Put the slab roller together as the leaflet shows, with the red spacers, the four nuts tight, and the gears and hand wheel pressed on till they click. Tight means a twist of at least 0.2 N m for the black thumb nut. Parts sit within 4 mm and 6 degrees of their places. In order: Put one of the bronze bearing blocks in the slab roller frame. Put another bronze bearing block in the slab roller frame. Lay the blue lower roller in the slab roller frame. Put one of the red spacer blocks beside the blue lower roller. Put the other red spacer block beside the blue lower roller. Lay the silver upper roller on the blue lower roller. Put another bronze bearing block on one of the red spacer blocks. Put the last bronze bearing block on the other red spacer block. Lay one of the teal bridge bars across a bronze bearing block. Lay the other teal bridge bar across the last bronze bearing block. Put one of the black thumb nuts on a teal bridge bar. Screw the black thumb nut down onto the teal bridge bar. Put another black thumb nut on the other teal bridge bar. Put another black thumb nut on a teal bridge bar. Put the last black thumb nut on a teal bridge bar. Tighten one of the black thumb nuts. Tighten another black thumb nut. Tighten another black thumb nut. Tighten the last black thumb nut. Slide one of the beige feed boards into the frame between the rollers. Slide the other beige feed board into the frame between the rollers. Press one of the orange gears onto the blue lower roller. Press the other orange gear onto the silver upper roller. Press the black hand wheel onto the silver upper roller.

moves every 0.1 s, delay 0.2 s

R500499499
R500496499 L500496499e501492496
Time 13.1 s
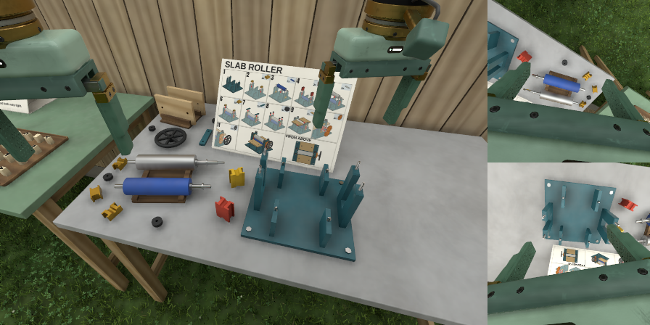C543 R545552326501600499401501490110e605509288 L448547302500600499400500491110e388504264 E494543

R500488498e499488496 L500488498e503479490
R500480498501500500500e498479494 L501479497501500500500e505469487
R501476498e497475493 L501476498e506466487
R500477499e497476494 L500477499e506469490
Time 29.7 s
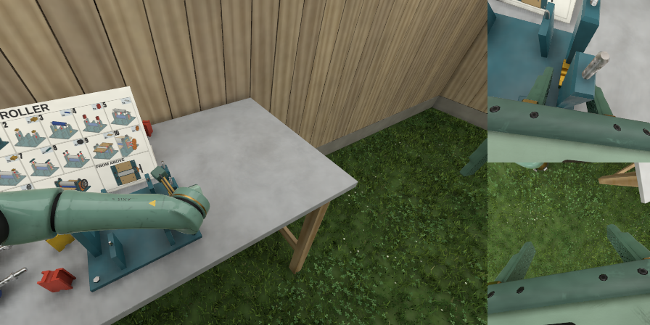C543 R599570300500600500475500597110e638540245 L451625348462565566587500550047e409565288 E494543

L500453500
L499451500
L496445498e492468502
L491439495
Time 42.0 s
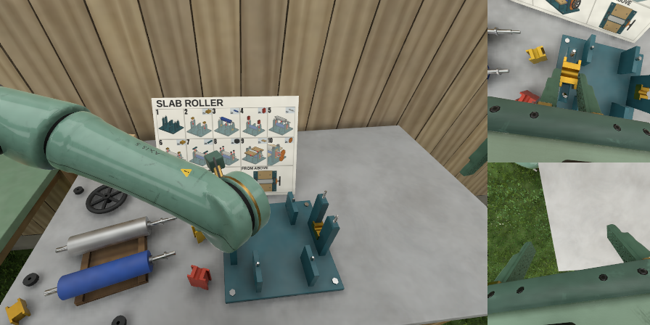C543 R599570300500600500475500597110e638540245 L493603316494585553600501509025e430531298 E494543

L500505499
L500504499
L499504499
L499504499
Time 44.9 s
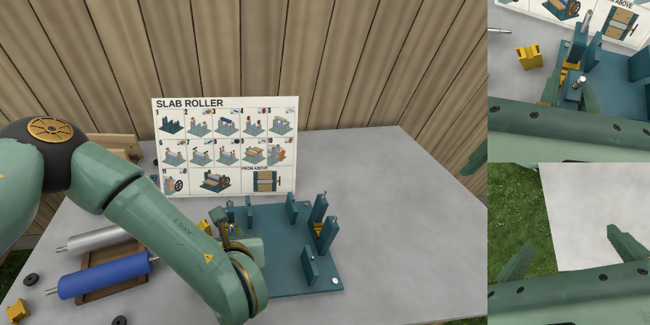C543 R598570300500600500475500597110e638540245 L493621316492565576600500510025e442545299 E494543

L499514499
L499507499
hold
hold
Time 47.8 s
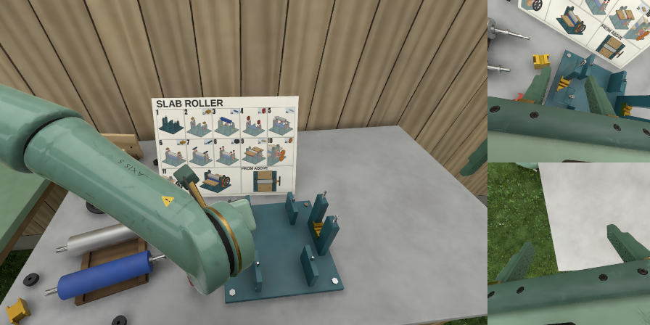C543 R599570300500600500475500597110e638540245 L485597314493578563590478537053e421527296 E494543

L471501490482462478500
L471502490482461481500
L471502490481460484500
L469503490481459487500
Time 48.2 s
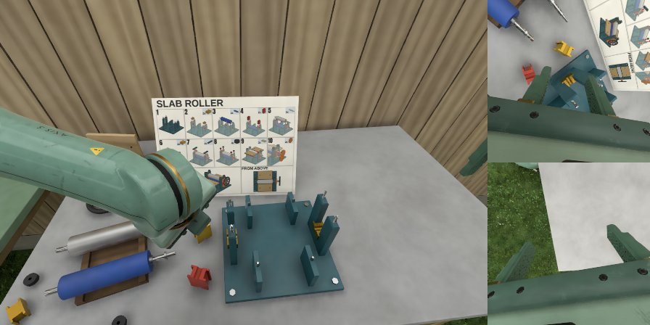C543 R599570300500600500475500597110e638540245 L474596310495591541555468577053e407527290 E494543

L466504489481458490500
L462506489482461493500
L452509489487472496500
L443512488492484499500
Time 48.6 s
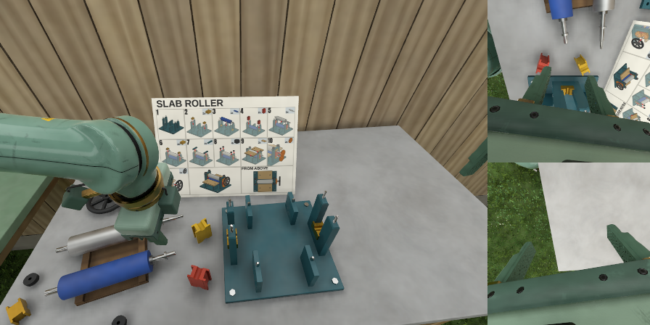C543 R599570300500600500475500597110e638540245 L461597306498599513496486599053e393527282 E494543

L438515488
L440518489
L447520491500500501500
L458521493
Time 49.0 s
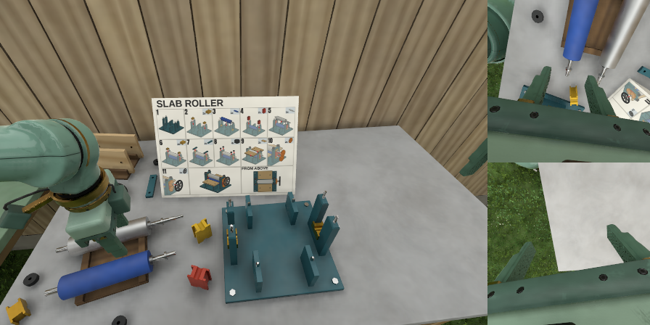C543 R599570300500600500475500597110e639540245 L436603300501600500468500595053e374534261 E494543

L473518496
L485513498
L494506499
hold
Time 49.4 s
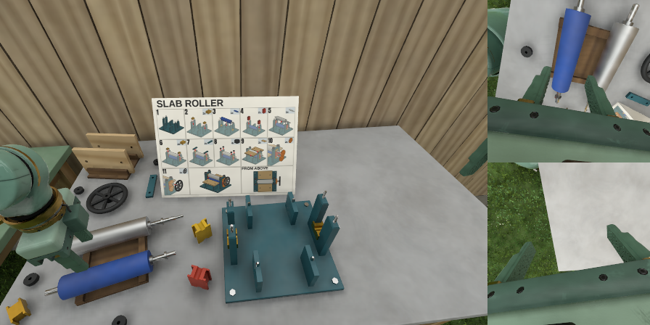C543 R599570300500600500475500597110e639540245 L422610298501600500467501594053e369538252 E494543

hold
L503512500500501500523
L506524500
L507532499500500501500
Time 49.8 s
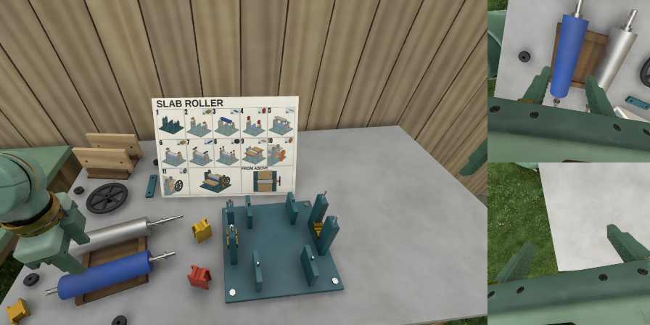C543 R599570300500600500475500597110e638540245 L420612298500600500468500595053e369540251 E494543

L506533500
L505535499
L503534500
L501528499
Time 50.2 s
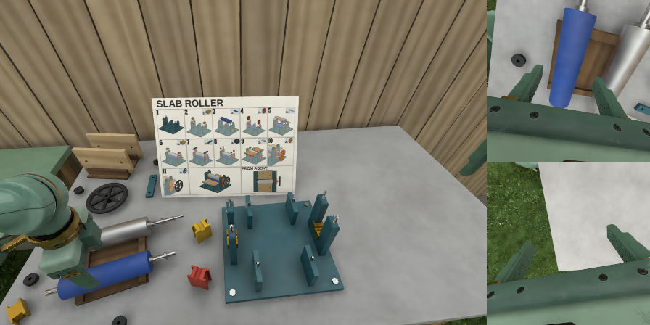C543 R599570300500600500475500597110e638540245 L423625298499600499468500595076e371546256 E494543

L500520500
L500511500
hold
hold
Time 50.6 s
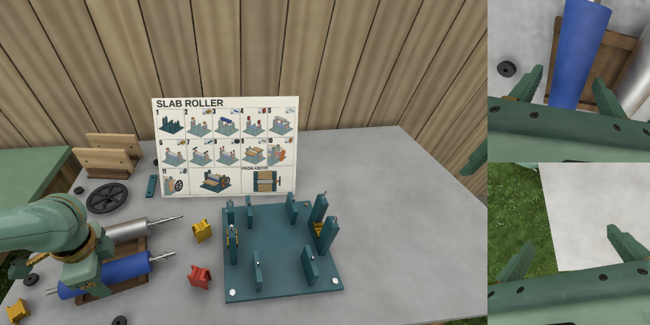C543 R599570300500600500475500597110e638540245 L423636298499600499468500595076e372550258 E494543

L500499499
L500499499500501500460
L500500500500501500460
L500500500500500500460
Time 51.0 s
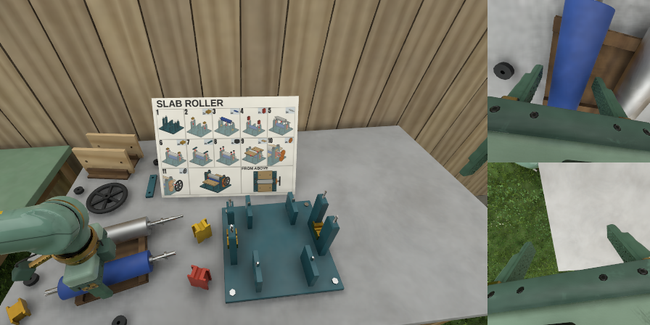C543 R599570300500600500475500597110e638540245 L423637298499600500468500595073e372550258 E494543

L500500499500500500490
L500500499500500500490
L500500499500500500490
L500498499
L500486499
L502470499
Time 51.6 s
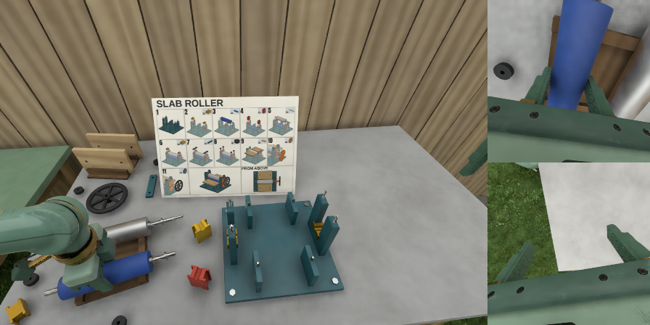C543 R599570300500600500475500597110e638540245 L423637298499600500468500595050e372550258 E494543

L507450502500501500500
L514437504500502500500
L525434506500503500500e508468514
L536439508500503500500e517466526
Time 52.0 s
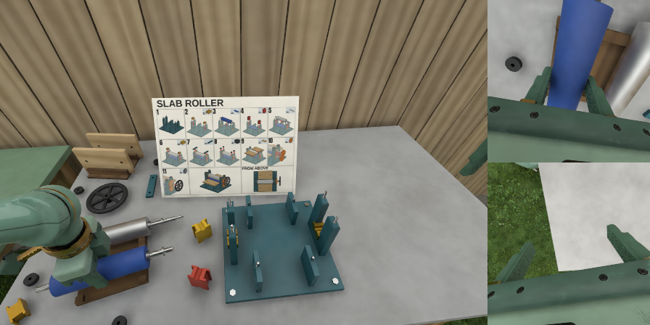C543 R599570300500600500475500597110e639540245 L425623298499600499469500595050e371543257 E494543

L547447511500504500500e525465535
L554453513501504500500
L560460513501504499500
L563467513500505499500
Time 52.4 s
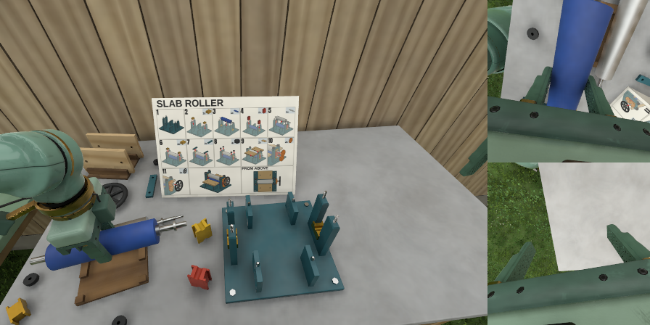C543 R599570300500600500475500597110e639540245 L440600301499600499474500597050e381529270 E494543

L565474514500505499500
L567479515501505499500
L569484515501504499500
L569488515501504499500
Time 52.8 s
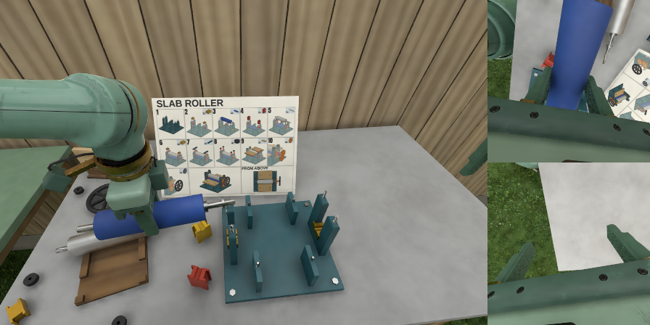C543 R599570300500600500475500597110e638540245 L466588307499600499480501598050e403520286 E494543

L569494515501504499500
L569500514501504499500
L567507514501504499500
L563513514501503499500
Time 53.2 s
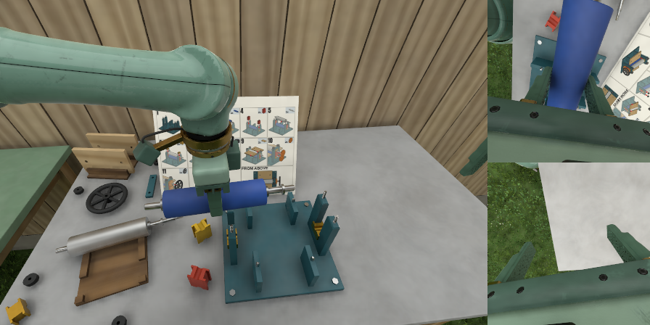C543 R598570300500600500475500597110e638540245 L491585313499600499485500599050e423518294 E494543

L549518511501502499500
L533520507501502499500
L517517504
L507512502
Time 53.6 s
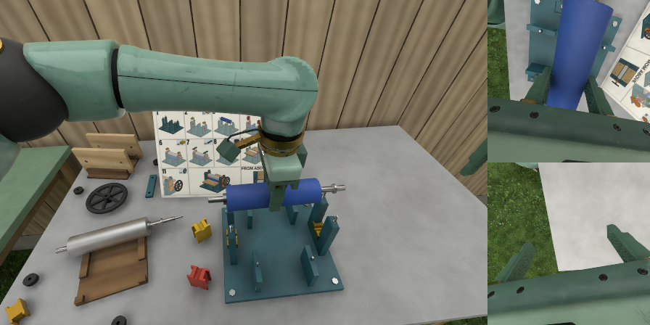C543 R598570300500600500475500597110e638540245 L517592319499600500490500599050e451527297 E494543

L502506501
hold
hold
hold
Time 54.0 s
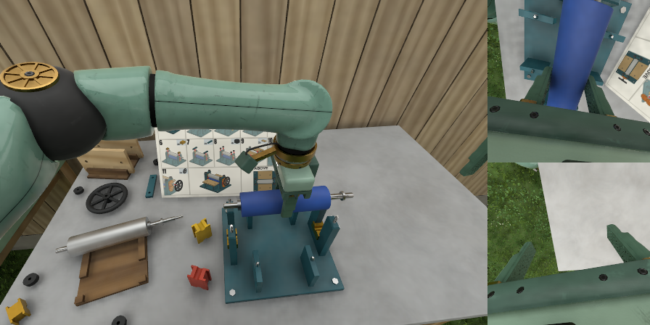C543 R598570300500600500475500597110e638540245 L520598320499600500491500600050e453530297 E494543

hold
L499508499
L499519499499500500500
L499526499
L500526500
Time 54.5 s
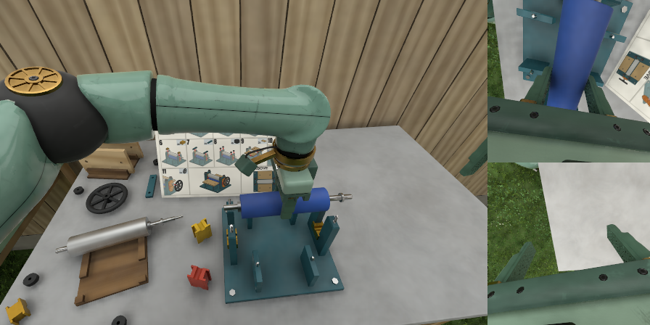C543 R598570300500600500475500597110e638540245 L520602320499600500491500600050e453533298 E494543

L500526499
L500525498
L499526498
L499525499
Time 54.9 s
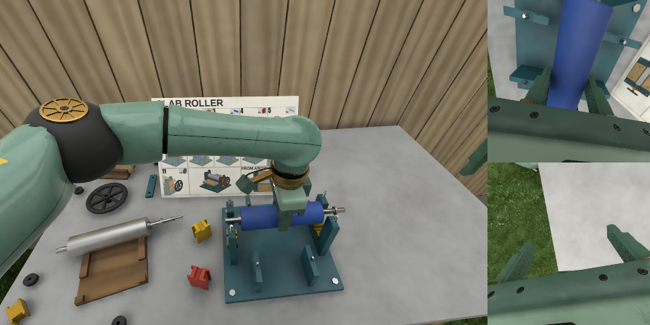C543 R598570300500600500475500597110e638540245 L520614320499600499491501600050e454541298 E494543

L499521500
L500514499
L500506499
hold
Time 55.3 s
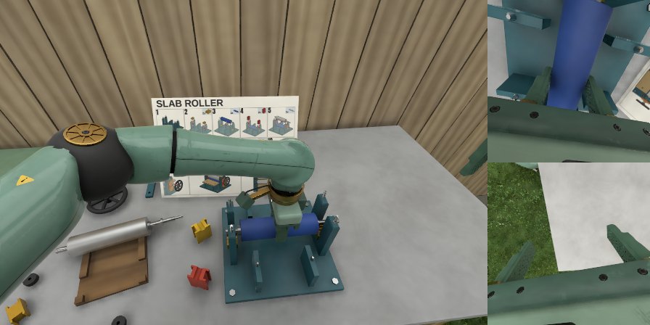C543 R598570300500600500475500597110e638540245 L520624320499600499491501600050e455548298 E494543

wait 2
L500498499
L499500500
L498502500500499499500
L499503500
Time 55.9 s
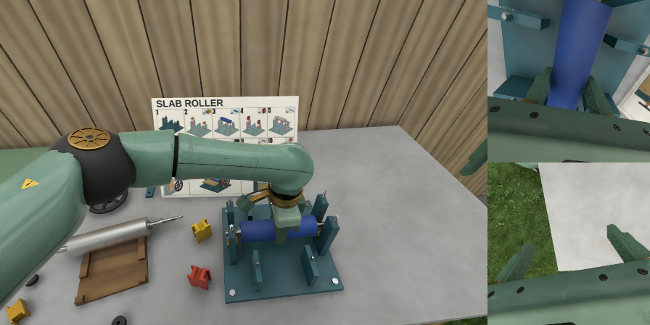C543 R598570300500600500475500597110e638540245 L520625320499600499491501600050e455549298 E494543

L500503499500500500500
L500502499
L500502499
L499502499
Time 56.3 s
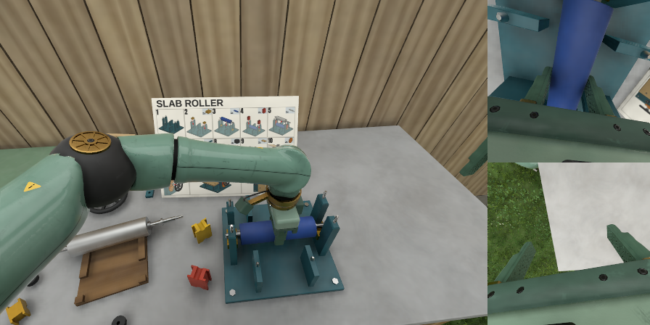C543 R599570300500600500475500597110e638540245 L520627320500600499490501599050e455550297 E494543

L499502499
hold
hold
hold
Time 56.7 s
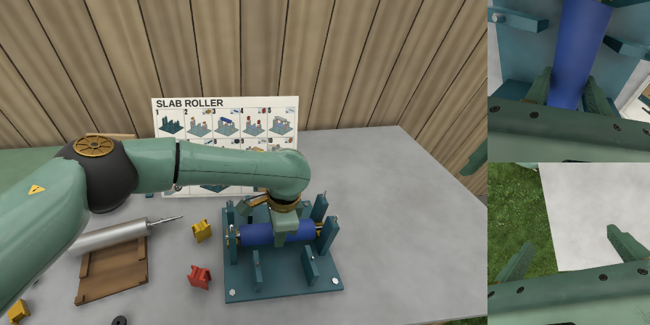C543 R599570300500600500475500597110e638540245 L520629320499600499491501600050e455551297 E494543

L500498500500500500500
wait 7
L500500499500500500517
L500500500
hold
hold
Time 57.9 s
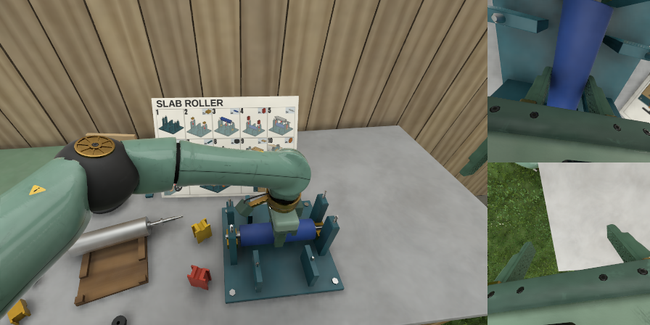C543 R598570300500600500475500597110e638540245 L520629320499600499491501600055e456551297 E494543

L500497499
L500485499
L498471499
L493458496
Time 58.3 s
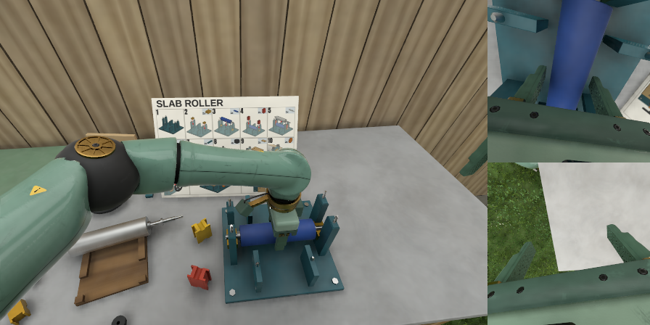C543 R598570300500600500475500597110e638540245 L520629320499600499491501600067e456551297 E494543

L486452492500502500500
L474450485500504500500
L463451479500507500500
L455454474499508500500
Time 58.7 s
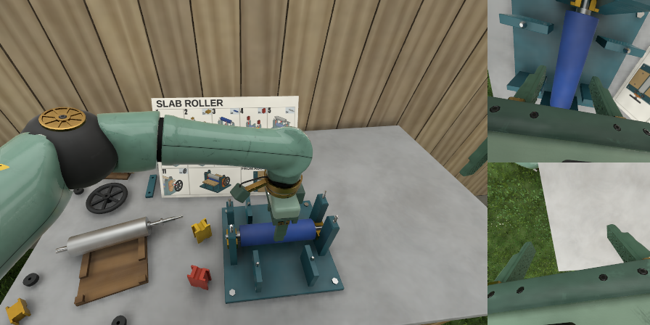C543 R598570300500600500475500597110e638540245 L516611318500600500492500600067e446537299 E494543

L451461472499509500500
L447474470499510500500
L445491469499510501500
L451517472499509501500
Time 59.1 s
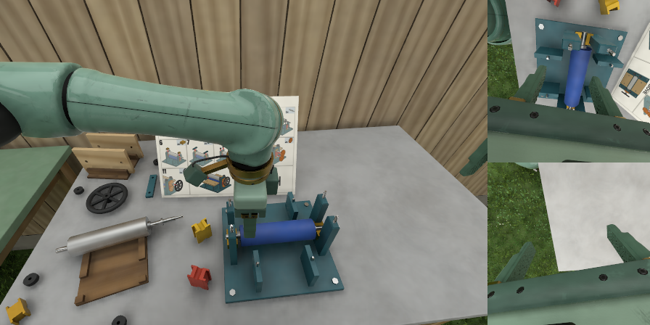C543 R599570300500600500475500597110e638540245 L497593308501600501504499600067e424525296 E494543

L462539479499508501500
L477550487499507501500
L489547493500505500500
L496535497500503500500
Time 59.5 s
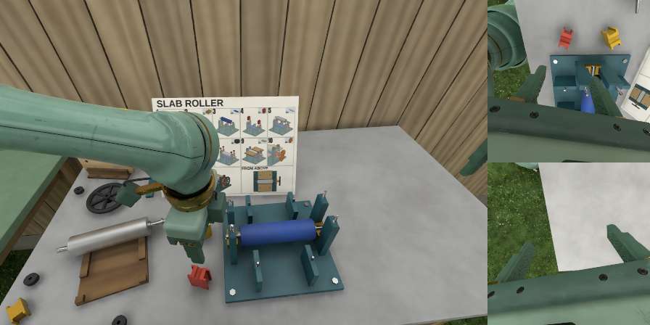C543 R599570300500600500475500597110e639540245 L481599298501600500515500599067e410530292 E494543

L498521498
L499509499
L500503499
L500500500
